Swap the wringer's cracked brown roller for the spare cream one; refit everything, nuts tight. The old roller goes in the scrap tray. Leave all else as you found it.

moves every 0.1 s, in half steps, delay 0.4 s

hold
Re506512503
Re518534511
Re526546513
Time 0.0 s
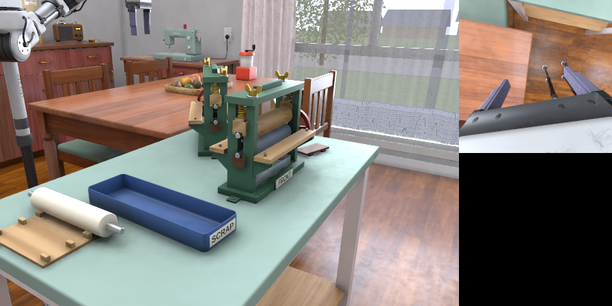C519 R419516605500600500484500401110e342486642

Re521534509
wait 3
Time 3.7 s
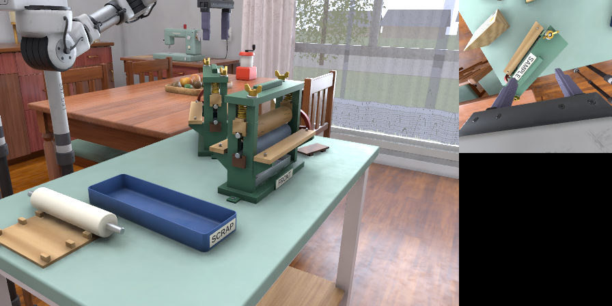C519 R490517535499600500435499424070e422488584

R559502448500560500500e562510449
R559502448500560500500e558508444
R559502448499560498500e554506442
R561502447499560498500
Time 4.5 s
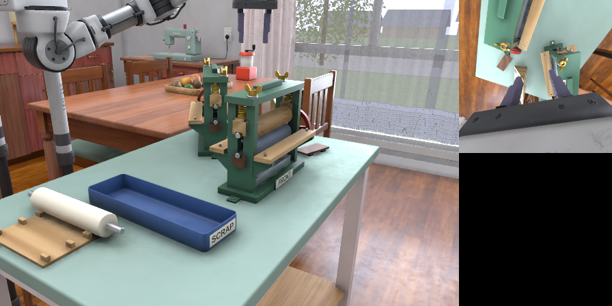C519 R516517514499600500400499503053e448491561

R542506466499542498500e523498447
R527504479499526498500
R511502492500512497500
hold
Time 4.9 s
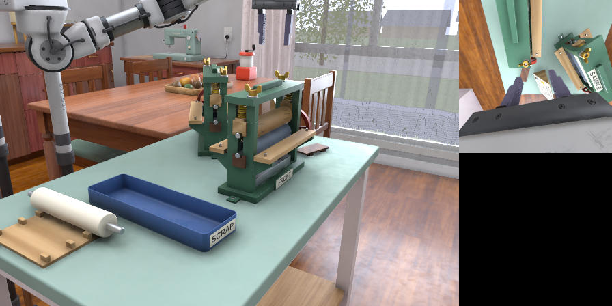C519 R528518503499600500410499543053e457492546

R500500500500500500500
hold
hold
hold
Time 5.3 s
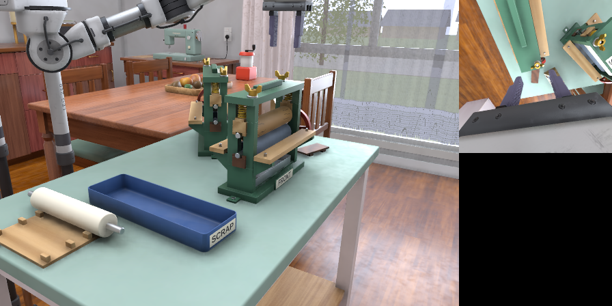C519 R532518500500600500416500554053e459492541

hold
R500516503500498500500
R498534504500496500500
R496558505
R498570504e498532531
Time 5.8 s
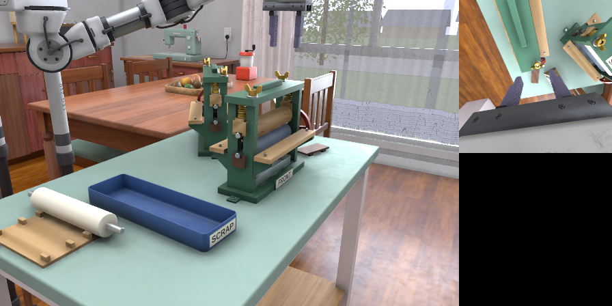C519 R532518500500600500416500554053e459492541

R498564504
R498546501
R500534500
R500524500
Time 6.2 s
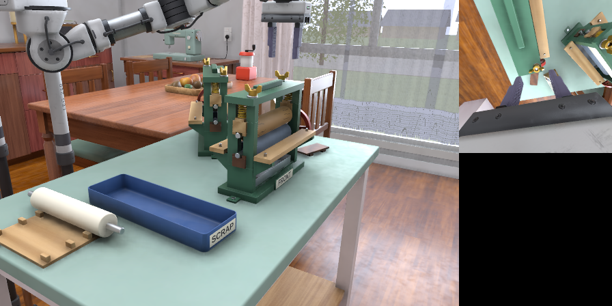C519 R531529501500600500415500552053e459498546

R500512500
hold
hold
hold
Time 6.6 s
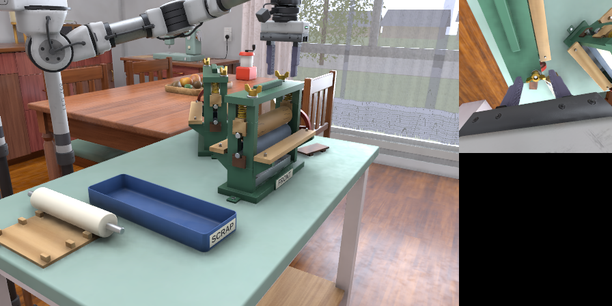C519 R531537501500600500415500553053e459502549

hold
R500500500500500500460
R500500500500500500460
R500500500500500500460
R500500500500500500460
R500500500500500500490
R500500500500500500490
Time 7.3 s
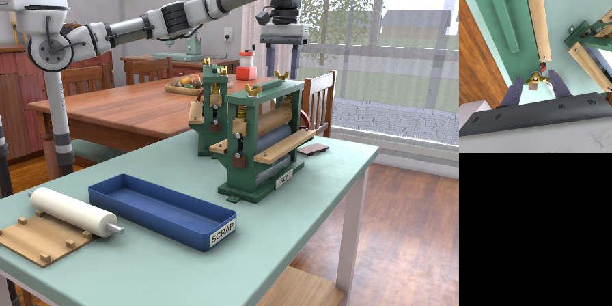C519 R531538501500600500415500553051e459502549

R500500500500476500490
R500500500500434500500e497494502
R500500500500402500500
R498500501500394500500
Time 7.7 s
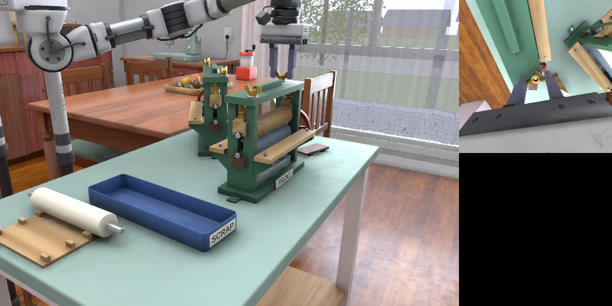C519 R531538501500600500415500553036e459502549

R498500501500416500500e497494502
R498500501500458500500
R498500501500488500500
hold
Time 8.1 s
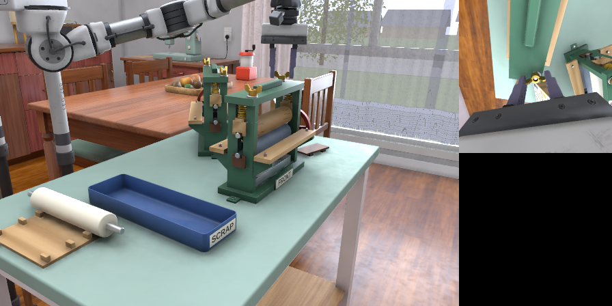C519 R531538501500600500400500505036e458502549

hold
hold
hold
R498500501500502500514
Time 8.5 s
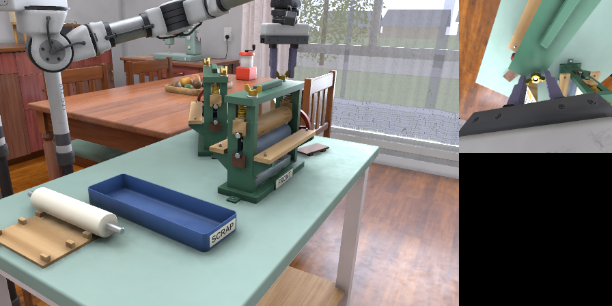C519 R531538501500600500403500476036e458501549

hold
hold
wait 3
R500498490
R503490473
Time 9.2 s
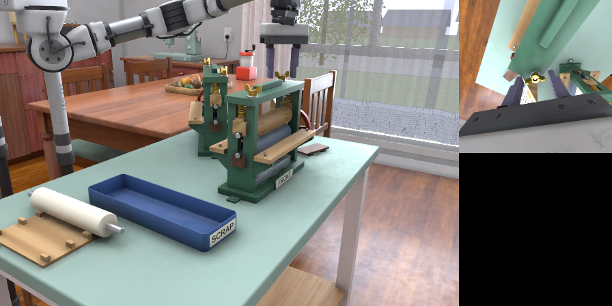C519 R531538501500600500403500477050e458501549

R494488467
R477492477
R472498502
R488498531500498500500
R494500543e483496532
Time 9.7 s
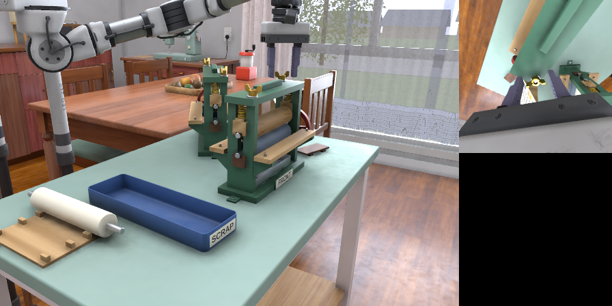C519 R531536497500600500403500477050e459500546

R481500545
R466500529
R458500503
R468500479
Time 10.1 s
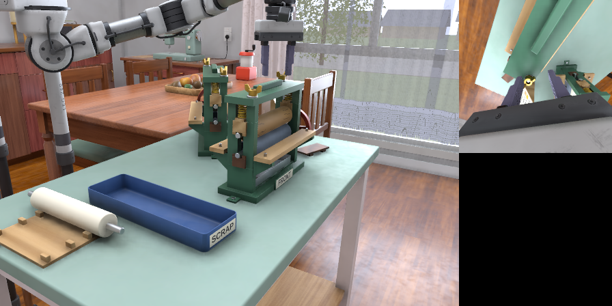C519 R527536501500600500403500477050e457500552

R484500457
R504498450
R522498455500500500500e522494458
R536500475e518492460
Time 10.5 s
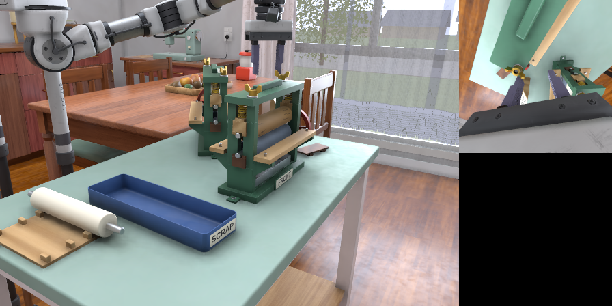C519 R520536503500600500403500476050e453500558

R539500499
R530500525500498500500
R512500545
R493500549
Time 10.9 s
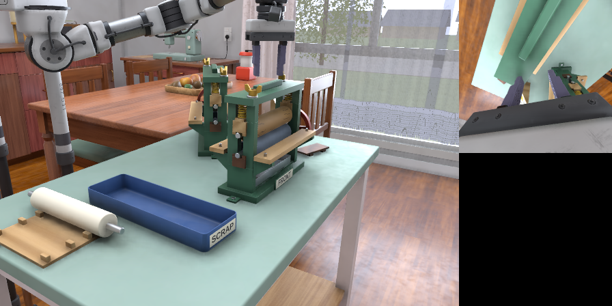C519 R523535495500600500403500476050e456500552

R475500545
R465500523e476496539
R458500493
R469498470
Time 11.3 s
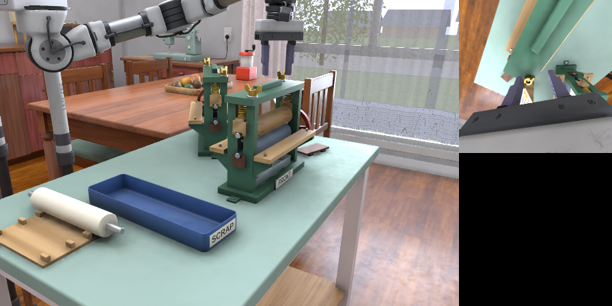C519 R527535500500600500403500475050e457500550

R489498454
R511500450
R528500460
R537500483
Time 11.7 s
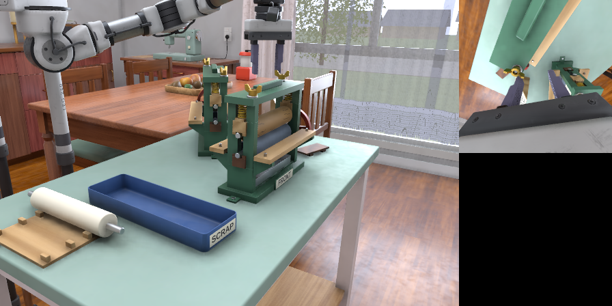C519 R520535502501600500403501475050e453500558

R537500511500498500500e508494480
R526500533
R507500549
R486500549
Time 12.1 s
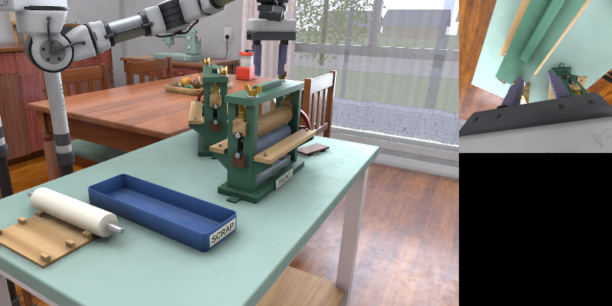C519 R524535494500600501403500475050e458500549

R469500539
R460500513
R462498485
R477500465e501492494
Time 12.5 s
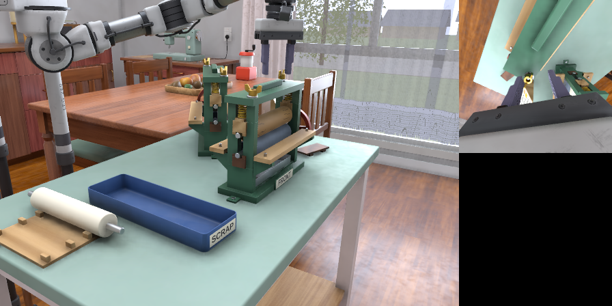C519 R527535501500600500403500474050e457499550

R497500451500498500500
R517498451
R533500464
R539500492
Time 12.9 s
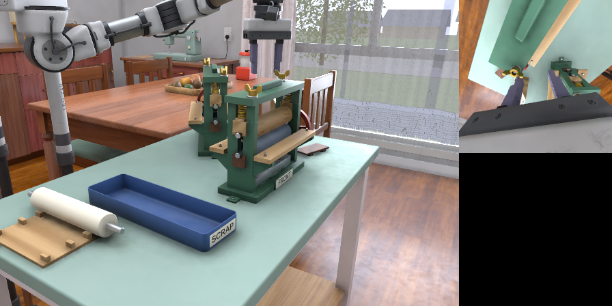C519 R520535501500600500403500474050e454500557

R532500521
R526500526
R523500511
R520502501500498500500
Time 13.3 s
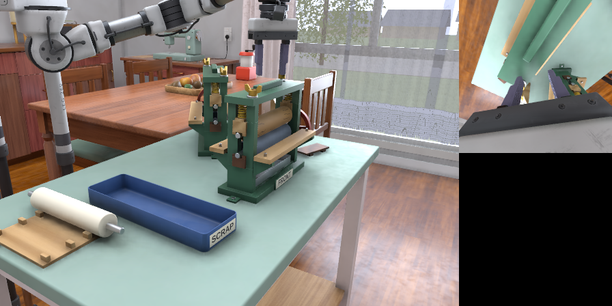C519 R525535494500600501404500473050e458499549

R517504507500492500500
R511508519500488500500e496496505
R502512523500488500500
R497512517500492500500
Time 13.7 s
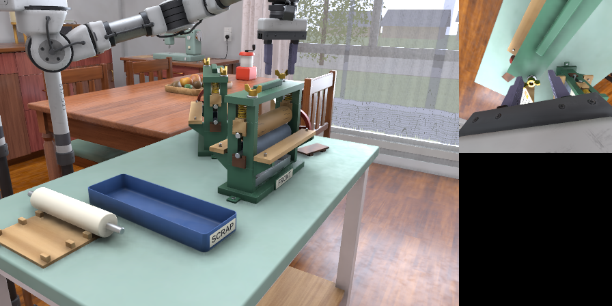C519 R530535497500600500404500473050e459500547

R497506507500496500500
hold
hold
R498500501
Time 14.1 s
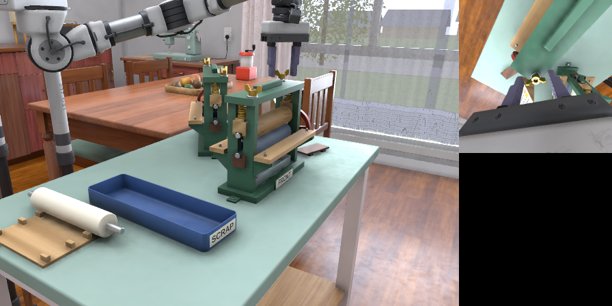C519 R531537501500600500406500466050e458499548

R500500500500500500460
R500500500500500500460
R500500500500500500460
hold
hold
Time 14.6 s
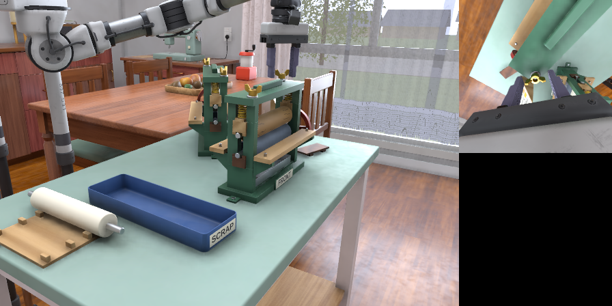C519 R531537501500600500406500465050e458500549

R499500498500500500462
R499500498500494500500
R500500500500458500500
R500498500500418500500e497496502
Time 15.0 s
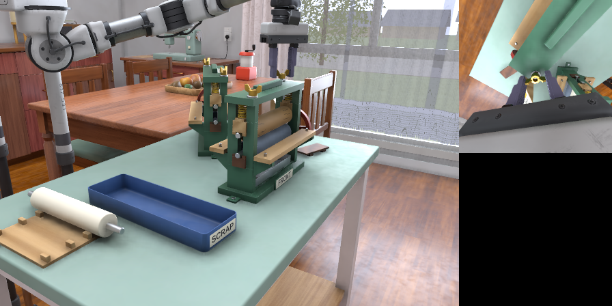C519 R531537501500600500406500465037e458500549

R500498500500398500500
R499498498500396500500e496488501
R499496498500396500500
R500496500500396500500e496486498
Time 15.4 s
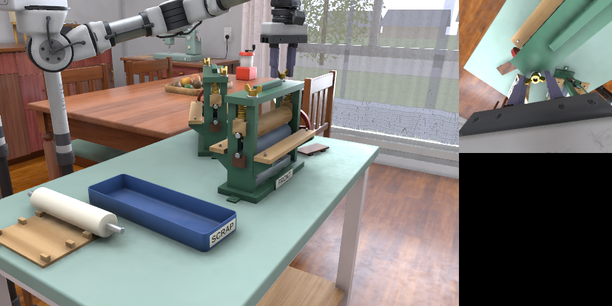C519 R531537501500600500421500439036e458500549

R500496500500394500500
R500494500500402500500
R500494500500438500500
R500494500500476500500
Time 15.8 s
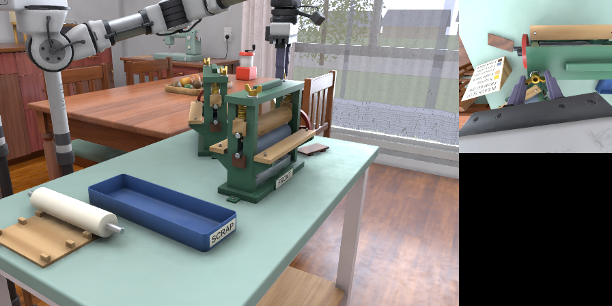C519 R531537501500600500485500401036e457498549

hold
hold
R500494500500458500500e496486498
R500494500500414500500
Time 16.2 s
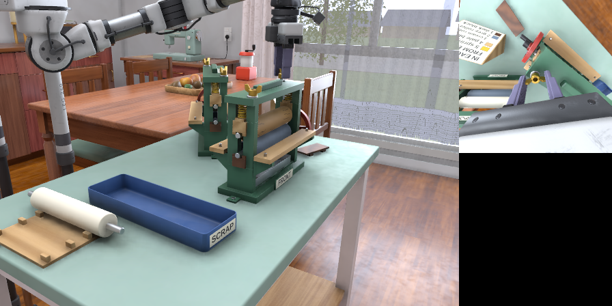C519 R531537501500600500531500405036e457497549

R500494500500396500500
R500494500500396500500e496486498
R500494500500396500500
R500494500500394500500e495482496
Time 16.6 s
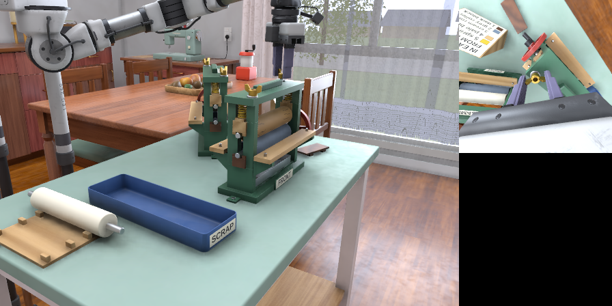C519 R531537501500600500558500419036e457496549

R499494498500394500500
R497498500500394500500e494484499
R500502500500396500500
R501502502500402500500e494488499
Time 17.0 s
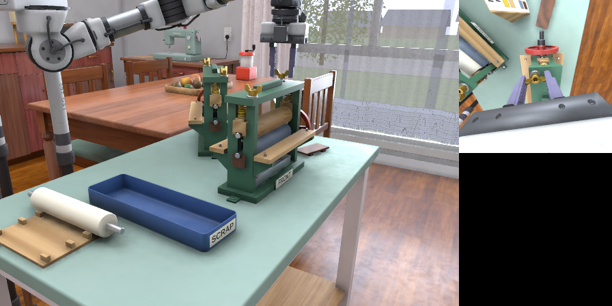C519 R531537501500600500598500481036e456493548

R500500500498438501500
R498500501500476500500
hold
hold
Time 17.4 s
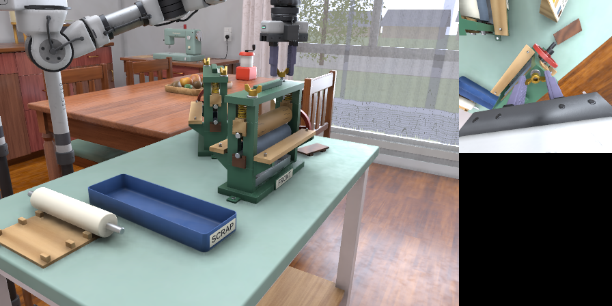C519 R531536501500600500585500553036e455490548

R500492500500504500500
R497482500500510500500
R483472497500522500500
R465470495500534500500
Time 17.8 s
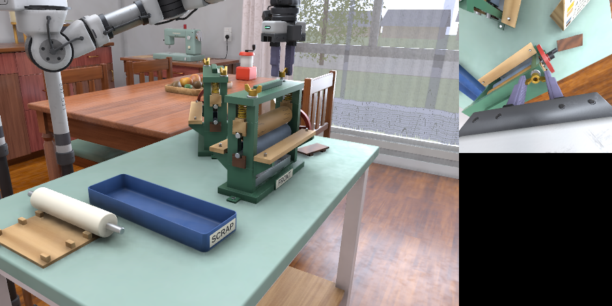C519 R531536501500600500578500562036e455490548

R445482492500546500500e476484532
R431498490500552500500e471490542
R429514489500556503500e472500544
R429524489500556503500e477508543
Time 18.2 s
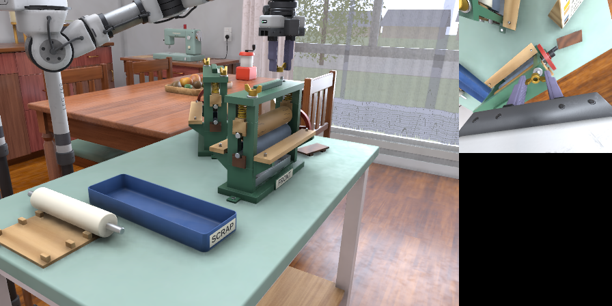C519 R527531501500600500587500550036e453488550

R429530489501556502500e478514542
R431532490500556500500e481518538
R434534490498556501500e483522534
R434536490500554503500
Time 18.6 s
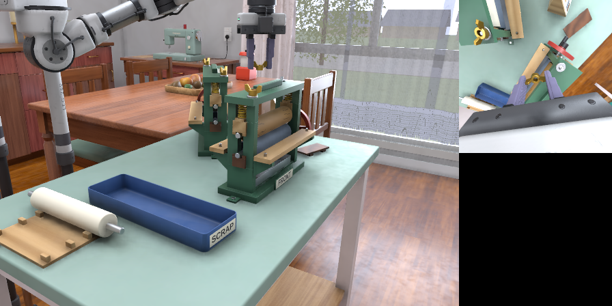C519 R513533498500600500599500512036e447487559

R434538490501554502500
R435540492500556500500
R437542491500556500500e488528528
R440546491501554502500e490526524
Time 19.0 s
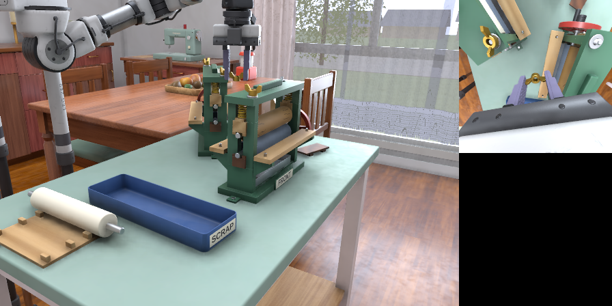C519 R500539496500600500597500476036e444490565

R440548491501554502500e494530519
R443548492501556502500e494532519
R443548492498556501500
R444550490500556500500
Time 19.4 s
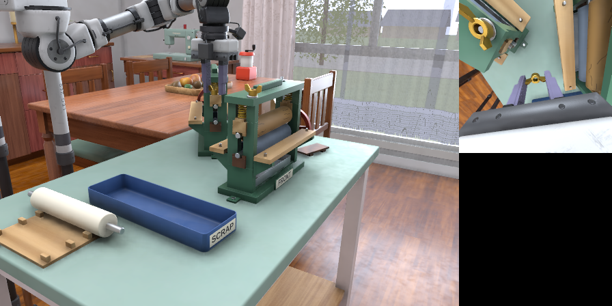C519 R485549494500600500576500435036e441497572

R445554492500554500500
R448556493501554502500
R451558493501556502500e500532507
R454558494500556500500e499530506
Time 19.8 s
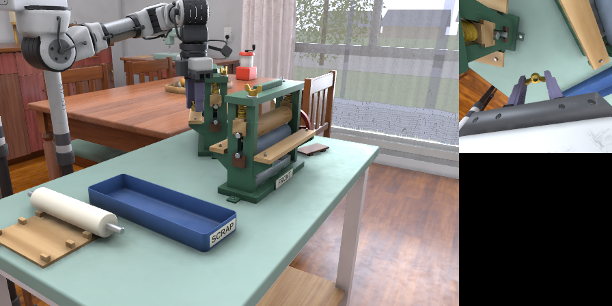C519 R472560492500600500544500410036e440505576

R457562494500554500500e501536504
R462564495500554500500e501534504
R467568494500556500500
R473568497500554500500
